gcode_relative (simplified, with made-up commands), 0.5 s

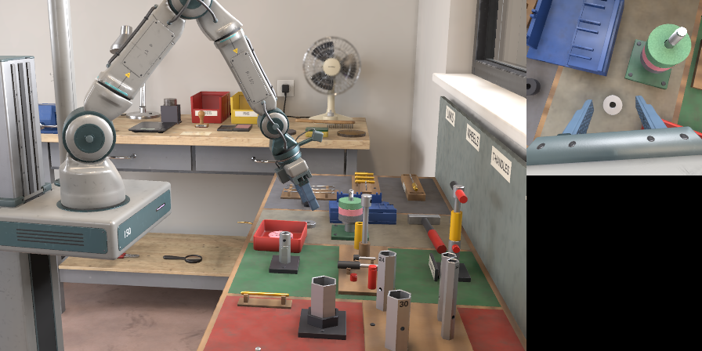R 531 231 69, 38 18 -91, 44 -90 1, 66. Base. Camera 755 -1314 522, -21 95 -24, 98 22 0

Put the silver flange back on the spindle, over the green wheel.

G91 G1 X-3.3 Y1.7 Z-6.4 A0.0 B0.1 C0.3 S66.0
